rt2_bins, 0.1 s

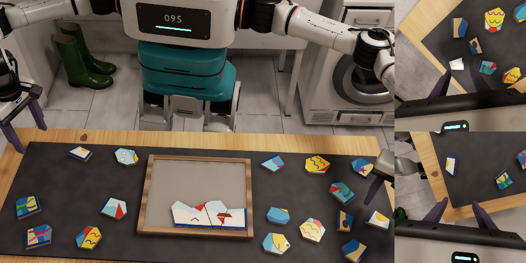R 462 -330 84, 0 0 -100, 97 -25 0, 77. L 481 591 55, 0 -1 -100, -38 -93 1, 58. Base. Camera 1047 241 916, -63 -12 -76, -19 98 0

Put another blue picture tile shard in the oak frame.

0 128 128 128 128 128 128 101 129 130 128 128 128 128 139 128 128 128
